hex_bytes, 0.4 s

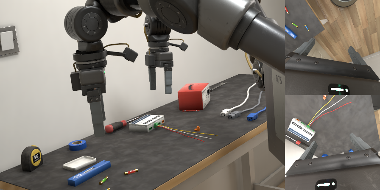R 21 325 1534, -8 99 -7, 40 -3 -91, 107. L -122 263 963, 0 100 0, 7 0 -100, 110. Camera 1300, -3 22 98, 99 12 0

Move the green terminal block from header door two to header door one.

93D3E99D778D7204F8070803804800800800800000
